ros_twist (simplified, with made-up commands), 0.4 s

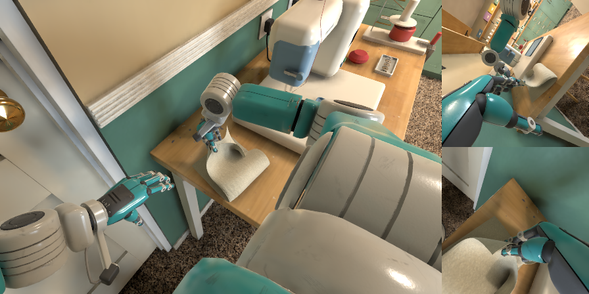R 286 -323 827, -37 7 -93, 91 -17 -38, 0, tips 11 22 84, 17 32 83, 1 32 84, -9 31 82, -18 30 72. L 261 -130 900, -4 -40 -91, 10 91 -41, 63, tips 10 8 81, 14 -69 82, 3 -69 83, -8 -70 80, -19 -69 68. Head -55 52. Camera 81 -64 1253, 35 -50 -79, -82 -57 0

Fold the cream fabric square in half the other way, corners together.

right_twist: {linear: {x: 0.018, y: -0.003, z: -0.025}, angular: {x: 0.10, y: 0.54, z: 0.00}}
right_gripper: {position: 0.000}
right_thumb: {thumb_x: 0.000, thumb_y: 0.000, thumb_z: 0.000}
right_index: {index_x: 0.000, index_y: 0.000, index_z: 0.000}
right_middle: {middle_x: 0.000, middle_y: 0.000, middle_z: 0.000}
right_ring: {ring_x: 0.000, ring_y: 0.000, ring_z: 0.000}
right_little: {little_x: 0.000, little_y: 0.000, little_z: 0.000}
left_twist: {linear: {x: 0.000, y: 0.001, z: 0.000}, angular: {x: 0.00, y: 0.00, z: 0.00}}
left_gripper: {position: 0.063}
left_thumb: {thumb_x: 0.000, thumb_y: 0.000, thumb_z: 0.000}
left_index: {index_x: 0.000, index_y: 0.000, index_z: 0.000}
left_middle: {middle_x: 0.000, middle_y: 0.000, middle_z: 0.000}
left_ring: {ring_x: 0.000, ring_y: 0.000, ring_z: 0.000}
left_little: {little_x: 0.000, little_y: 0.000, little_z: 0.000}
head: {pan: 0.00, tilt: 0.00}
